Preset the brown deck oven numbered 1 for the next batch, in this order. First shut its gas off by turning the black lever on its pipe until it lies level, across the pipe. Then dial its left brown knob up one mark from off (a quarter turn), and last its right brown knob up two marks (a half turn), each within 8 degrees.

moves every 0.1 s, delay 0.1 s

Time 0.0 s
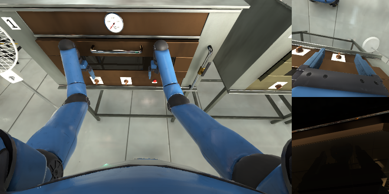C556 R521648392500600500600500499094e539612318 L399646390500600500400500502094e424612318

hold
R503500499502500500500 L500504497502497496500
R507501497505500500500 L500512493504491491500
R513502494509500501500 L500518489506485484500
R518500492512500501500 L500520487508480478500
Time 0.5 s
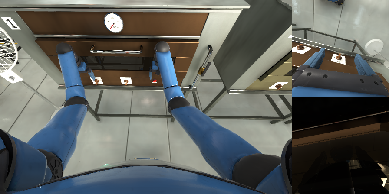C556 R525648391499599510600501499094e541618313 L399652386517598509403519485094e420616313

R522498490513500501500 L502520487507478475500
R524497489513500501500 L504517490505477474500
R526496490513500501500 L504514494504477474500
R528494491513500501460 L505512498503477474460
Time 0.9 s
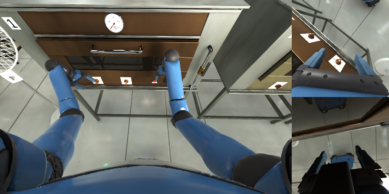C556 R535647387498596528600503499094e547631303 L400658383545586525424551460094e415625302

R528493491513500501460 L505510500502477474460
R529492492514500501460 L504509501501477473460
R531491492514500501500 L504509503500477473500
R532490492513500500465 L503508504500477474460
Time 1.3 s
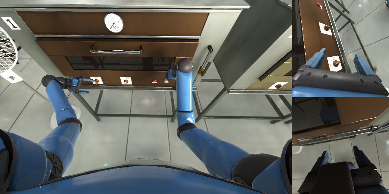C556 R548643383496588548600505500067e554639291 L402663384563563546469574441076e413630293

R532489492513500500500 L502508504500477474471
R532489493514500500500 L502508504500478473500
R533489493514500499500 L501508504500478473500
R533488493513501499500 L500509504500477474500
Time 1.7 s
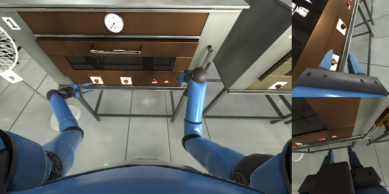C556 R562638380496576565600504501047e559644280 L403666386564536568522576439047e417636285

R533487493513501499500 L498509503500477474500
R532487492514501499500 L497509502500478473500
R531487492514501499500 L496509501500477473500
R530487493514501499500 L495509500500477474500
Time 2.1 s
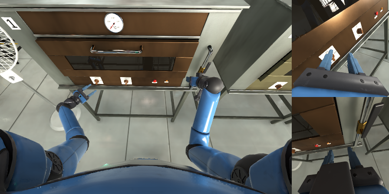C556 R577632377498561579600503501047e562647270 L401671387546513588570556455047e424643276

R530486495513501499500 L494510499500478474500
R530486496513501498500 L494511499500478473500
R528487498513502498500 L494510499499480475500
R525489500511502499500 L495509499499483478500
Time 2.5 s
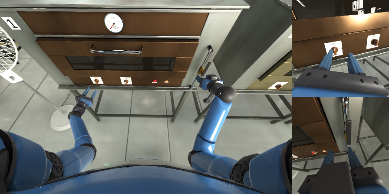C556 R590626375500544590600501499047e564649264 L398675387518501598596521483047e433647269

R520492501508501499500 L496507500500486483500
R515494502506501499500 L497506501499490488500
R509496502504501500500 L498504501499494492500
R503498500502500500500
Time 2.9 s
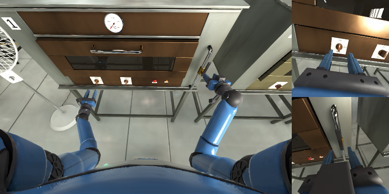C556 R597624376502535594600500498047e565649263 L397678387502500600600500498047e436648266

hold
L500499499
R500500500
hold
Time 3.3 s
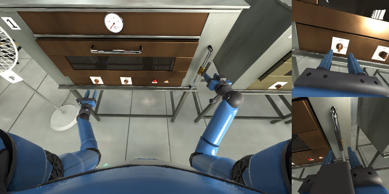C556 R597624376501534594600500498047e565649262 L397678387501500600600500499047e437648266

hold
R500497508505500500500
R500494516511500500500
R500492521515500500500
R500492523517500499500
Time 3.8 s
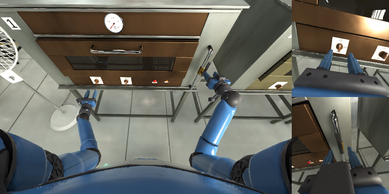C556 R597622380501524597600500499047e564649262 L397678387501500600600500499047e437648266

R501493521516500499500
R501495519513500500500
R501496517509500500500
R501498516
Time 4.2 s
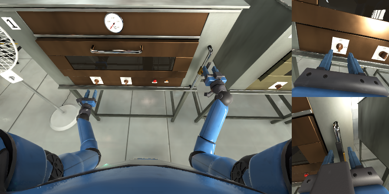C556 R597619390501502600600500499047e565648265 L397678387501500600600500499047e436648266

R500499509
R499499503
hold
R500500499501500500460
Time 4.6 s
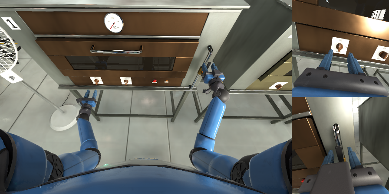C556 R597619393501500600600500499047e566648267 L397678387501500600600500499047e436648265

R500500499501500500460
R500500500500500500460
R500500500
R500500500500500500460
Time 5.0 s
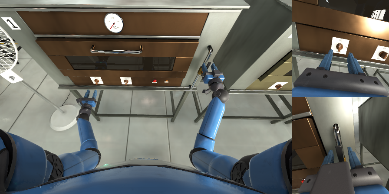C556 R597619393501500600600500499037e565648267 L397678387501500600600500499047e436648266

R500500499500500500470
hold
hold
hold
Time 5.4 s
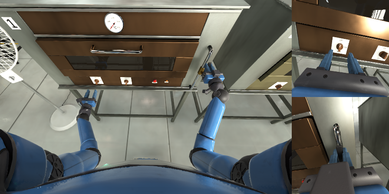C556 R597619393501500600600500499018e566648266 L397678387501500600600500499047e437648266

hold
R504500500500500504500
R506500499500500510500
R510501499500500514500
R512501499500500518500
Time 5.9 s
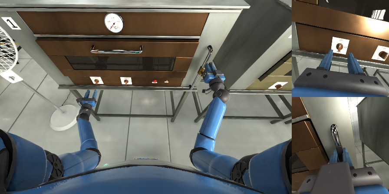C556 R599619393501500600599513499018e566648267 L397678387501500600600500499047e437648266

R512502499500500519500
R512503499500500518500
R511504499500500518500
R511505499500500518500
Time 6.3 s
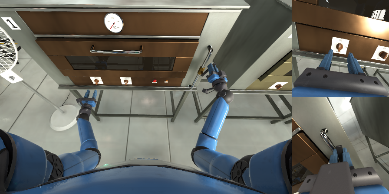C556 R605621393501500600590544499018e568647268 L397678387501500600600500499047e437648266

R511505499500500519500
R510506499500500519500
R509507499500500518500
R509507499500500518500
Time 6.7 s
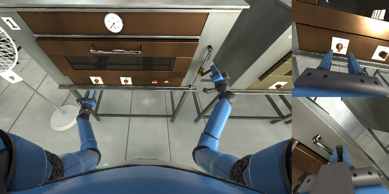C556 R609624393501500600576565499018e569647268 L397678387501500600600500499047e436648265

R508508499500500519500
R508509499500500519500
R507509499500500519500
R506509499500500519500
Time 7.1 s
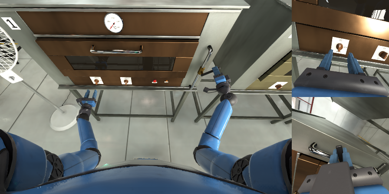C556 R613628393501500600555584499018e570647268 L397678387501500600600500499047e436648266

R505510499500500518500
R504510499500500519500
R503510499500500519500
R503510499500500519500
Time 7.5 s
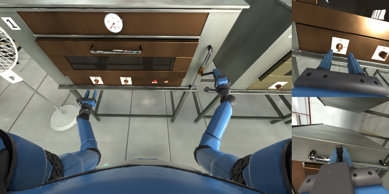C556 R615633393502500600529596500018e571647268 L397678387501500600600500499047e436648265

R502511499500500519500
R501510499500500518500
R500508499500500515500
R499506499500500511500
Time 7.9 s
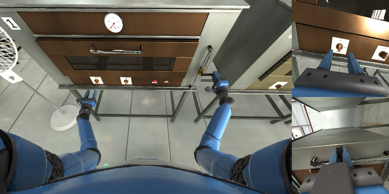C556 R616638393502500600502600500018e571647268 L397678387501500600600500499047e436648265

R499502499500500506500
hold
hold
R499499499500500502529
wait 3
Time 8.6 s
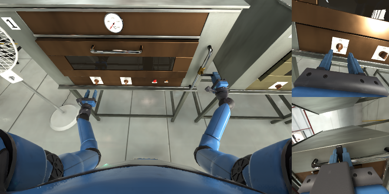C556 R616638393502500600500600500018e571647268 L397678387501500600600500499047e436648265

hold
hold
hold
R501501500500500500500
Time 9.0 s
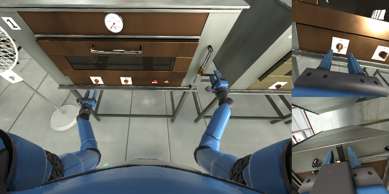C556 R616638393502500600498600500047e571647268 L397678387501500600600500499047e437648266

R500501494
R500500483
R500500470497500500500
R499500460492500500500
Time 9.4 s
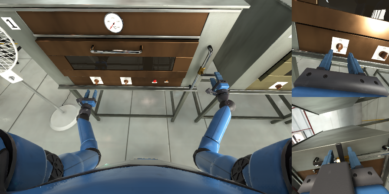C556 R615638385502502600498600498047e568648262 L397678387501500600600500499047e436648265

R499502460490500500500
R499502469492500500500
R500501482494500500500
R501501494
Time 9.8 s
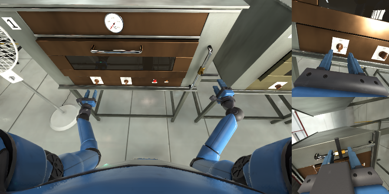C555 R615639372502515599499599485047e564650255 L397678387501500600600500499047e437648266

R500501500
hold
hold
R500500499
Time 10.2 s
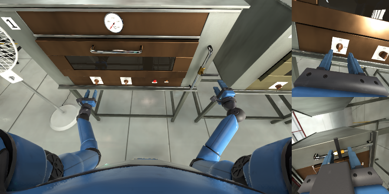C556 R615639372502515599498599485047e564650255 L397678387501500600600500499047e436648265

R500502499
R500504500e500505500 L500499500e501505499
R500507500e500509500 Le502509497
R500509500e500511500 Le502512497
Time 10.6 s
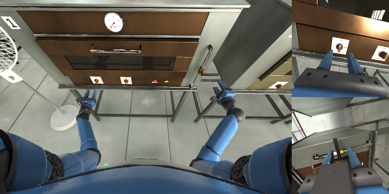C556 R615639372502515599498599485047e564650255 L397676387501500600600500499047e437648265

R500510500e500511500 L500499500e502512496
R500512500e500513500 Le502514496
R500514500e500515500 Le502516496
R500517500e500517500 Le502519496
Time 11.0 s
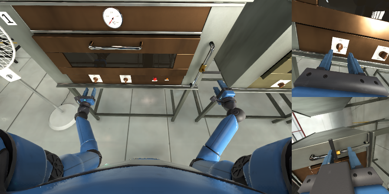C556 R615639372502515599499599485047e564649255 L397669387501500600600500499047e438648263

R500518500e500519500 Le502520496
R500519500e500520500 L500499500e502521496
R500519500e500520500 Le502521497
R500520499e500520500 Le501521498
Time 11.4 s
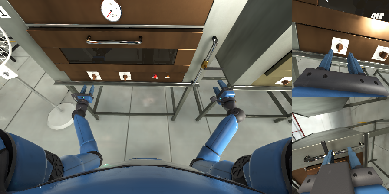C556 R615639372502515599498599485047e564650255 L397661387501500600600500499047e439649262

R500521499e500520500 Le501520498
R500521500e500520500 Le501520499
R500521500e500520500 Le500520499
R500521500e500520500 Le500520500
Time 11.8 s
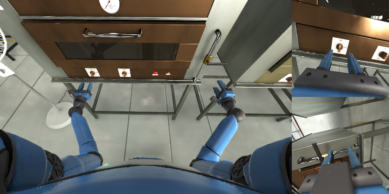C556 R615640372502515599499599485047e564650255 L397652387501500600600500499047e440649261

R500520500e500520500 Le500520500
R500519500e500520500 Le500520501
R500518500e500520500 Le499520501
R500516500e501520501 Le499520502
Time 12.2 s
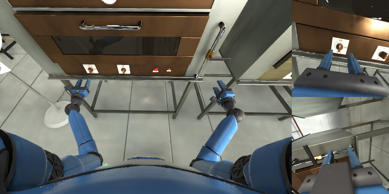C556 R615640372502515599498599485047e564650255 L397643387501500600600500499047e439649261

R500514500e501518501 L500500500e499518502
R500513500e500514500 Le499514502
R500512499e500511500 Le499511502
R500510499e500509500 Le499509501
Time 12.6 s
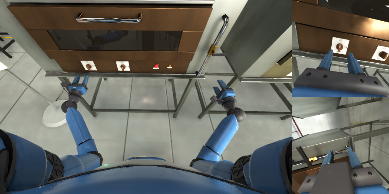C556 R615639372502515599499599485047e564650255 L397637387501500600600500499047e439649262

R500507500e500507500
R500505500e500505500
L500501500
hold
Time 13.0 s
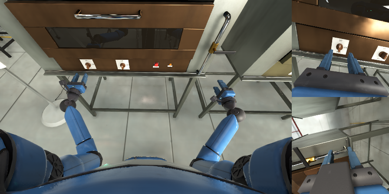C556 R615639372502515599498599485047e564650255 L397634387501500600600500499047e439649262

hold
L500501502
L500503511
L500505523
L501506532
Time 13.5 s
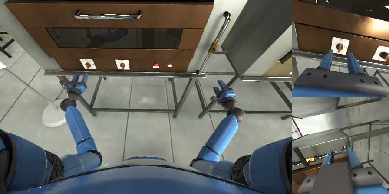C556 R615639372502515599499599485047e564650255 L397635391501500600600500499047e437648266

L501506537
L500504534
L500502528
L501501521
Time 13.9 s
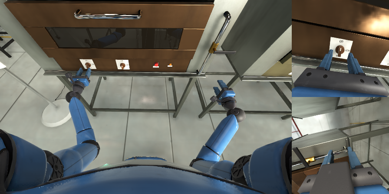C556 R615639372502515599499599485047e564650255 L397638407502500600600500498047e433644277

L500500514
L500500507
hold
hold
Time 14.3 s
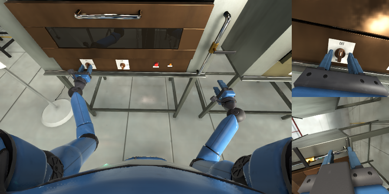C556 R615639372502515599499599485047e564650255 L397638411501500600600500499047e432643281

L500500500500500500460
L500500500500500500460
L500500500500500500460
hold
L500500500500500500467
